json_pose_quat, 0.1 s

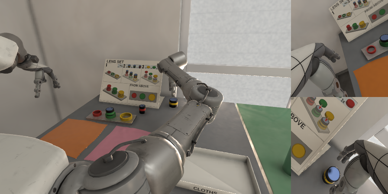R 866 -321 968, -1 0 -100, 100 3 -1, 71, tips 11 7 134, 26 94 136, 7 94 135, -11 43 71. L 564 249 1074, 0 0 -100, -100 0 0, 104, tips 9 10 133, 26 -112 135, 6 -113 135, -11 -43 72. Base. Camera -79 -308 1338, 91 14 -40, 15 -99 -2
{"right": {"position": [0.866, -0.321, 0.968], "rotation": [0.005, -0.697, -0.717, 0.003], "gripper": 0.071, "thumb": [0.011, 0.007, 0.134], "index": [0.026, 0.094, 0.136], "middle": [0.007, 0.094, 0.135], "ring": [-0.011, 0.043, 0.071]}, "left": {"position": [0.564, 0.249, 1.074], "rotation": [0.001, 0.707, -0.707, -0.001], "gripper": 0.104, "thumb": [0.009, 0.010, 0.133], "index": [0.026, -0.112, 0.135], "middle": [0.006, -0.113, 0.135], "ring": [-0.011, -0.043, 0.072]}, "base": [0.000, 0.000, 0.000]}

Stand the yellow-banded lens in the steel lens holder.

{"right": {"position": [0.883, -0.335, 0.944], "rotation": [0.002, -0.702, -0.713, -0.001], "thumb": [0.012, 0.007, 0.134], "index": [0.025, 0.094, 0.136], "middle": [0.007, 0.095, 0.135], "ring": [-0.010, 0.043, 0.071]}, "left": {"position": [0.565, 0.249, 1.074]}}
